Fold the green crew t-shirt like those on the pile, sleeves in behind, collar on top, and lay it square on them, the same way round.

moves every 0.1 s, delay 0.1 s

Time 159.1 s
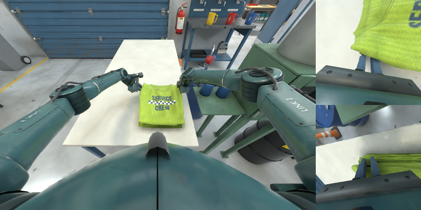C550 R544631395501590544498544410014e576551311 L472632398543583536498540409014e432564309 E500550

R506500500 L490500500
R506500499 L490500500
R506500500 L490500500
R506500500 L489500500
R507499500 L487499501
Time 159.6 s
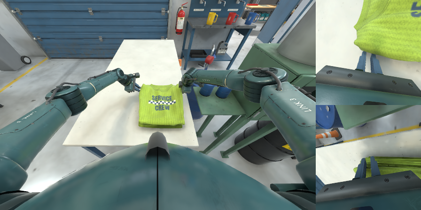C550 R547631395501590544498544410014e578551310 L467632398543583536498540409014e429564308 E500550

R507498499 L486499500
R508497499 L485498499
R508496499 L485497499
R507495499 L487496499
R506495498500500500507 L490496498500500500506
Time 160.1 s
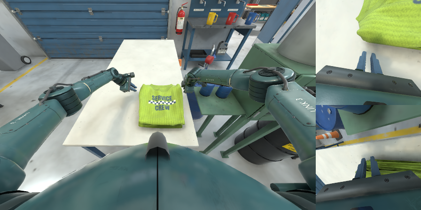C550 R551630395501590544498544410014e582550309 L459631398543583536498540409014e425564307 E500550

R504493497499500500500 L492494497500499502500
R502491494499500500510 L494493495500498503511
R502489492499500500500 L495491493500498504500
R502487488498500500506 L496489490499499504507e480485496
R501484485e513483497 L497486487499499504500
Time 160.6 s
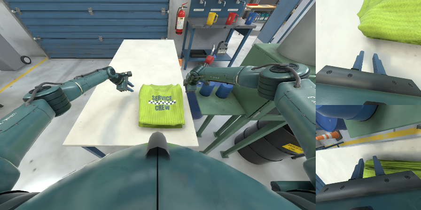C550 R554626392501590543498543410027e586546308 L455628396539584537499540409027e416562306 E500550

R501481482499500500507 L496484484499498504506
R501478479498500500500 L496482480499498504500
R501476477498500500507 L497480478499499504507
R501474475 L498479476499499504500
R501473472498500500506 L498477475499498504507
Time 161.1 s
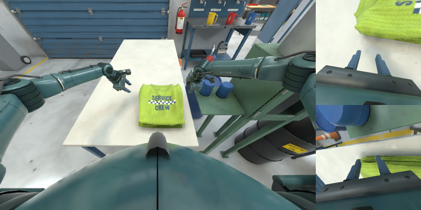C550 R554615382501591541499541409048e595536305 L453618387531588537498539408047e404552302 E500550

R500470470 L498475473499498504500
R500467468498500500507 L498473471499499504506
R500466467e518478483 L499472469499499503500
R499468468498500500500e516479483 L499473471499499503500
R499479479 L500483481499499502500
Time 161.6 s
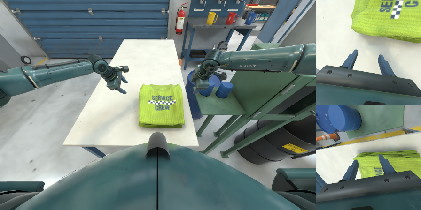C550 R554599366501592539499539408061e606525296 L452605372524590537499538408060e393543295 E500550

hold
R500500500
R500501501
L500500500
hold
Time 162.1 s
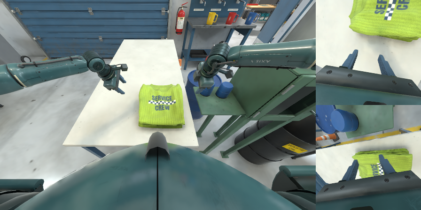C550 R554593360501593537499537407061e609522293 L452601367522591537499538407060e390540293 E500550

R500498495499500500507 L500497494499500501507
R500493485498500500500 L499491483497500503500
R500489477497500500510 L498486474496499504511
R500488474496500500500 L499484471496499504500e492487491
R499488475495500500507 L499485471496499504507e493487492
